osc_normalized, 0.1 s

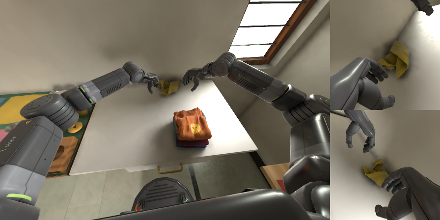R 569 -221 987, 12 6 -99, 86 49 14, 40, tips 15 19 124, 21 75 125, 4 74 125, -12 75 122, -28 77 109. L 638 -22 936, 11 -8 -99, -82 56 -14, 41, tips 15 -19 124, 21 -75 125, 4 -75 125, -13 -75 122, -28 -78 109. Base. Head -8 48. Camera 90 -12 1382, 63 -9 -77, -14 -99 0

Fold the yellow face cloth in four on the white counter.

[0.000, 0.000, 0.000, 0.000, 0.000, 0.000, 0.17, 0.000, 0.000, 0.000, 0.000, 0.000, 0.000, 0.000, 0.000, 0.000, 0.000, 0.000, 0.000, 0.000, 0.000, 0.000, 0.034, -0.029, -0.022, 0.008, 0.007, 0.051, 0.12, 0.000, 0.000, 0.000, 0.000, 0.000, 0.000, 0.000, 0.000, 0.000, 0.000, 0.000, 0.000, 0.000, 0.000, 0.000, 0.000, 0.000, 0.000, 0.000, 0.000]
